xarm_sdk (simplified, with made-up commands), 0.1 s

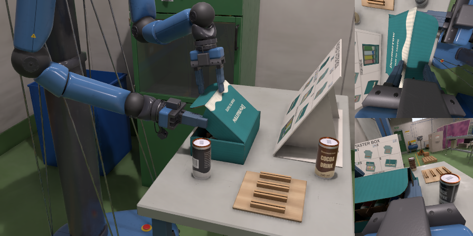R 428 -117 963, 99 -2 -11, -2 -100 -1, 2. L 412 9 1018, 18 -14 -97, -98 0 -18, 54. Base. Camera 725 -1092 1447, -33 85 -42, 94 35 -2
right.set_servo_cartesian([427.7, -117.1, 963.4, -172.2, -83.9, -8.8])
right.set_gripper_position(15)
left.set_servo_cartesian([412.5, 9.0, 1018.1, -169.6, -7.9, -91.3])
left.set_gripper_position(487)
base.move(0.0, 0.0, 0.0)

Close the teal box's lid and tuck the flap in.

right.set_servo_cartesian([428.2, -116.8, 964.2, -171.7, -84.0, -9.4])
right.set_gripper_position(112)
left.set_servo_cartesian([411.7, 9.2, 1016.5, -169.9, -8.0, -91.2])
left.set_gripper_position(486)
base.move(0.1, 0.0, 0.0)
